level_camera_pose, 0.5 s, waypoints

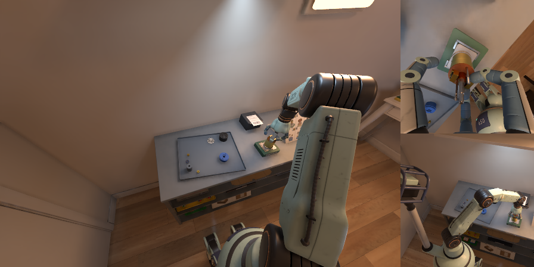R 431 612 497, 0 99 -11, 30 -10 -95, 48, tips 0 -66 144, 14 5 130, -15 4 130. Base. Camera 1515, 0 74 67, 100 0 0
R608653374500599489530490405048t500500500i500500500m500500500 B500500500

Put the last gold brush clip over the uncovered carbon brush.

R608652374498599489530490405033i493499497m507500497
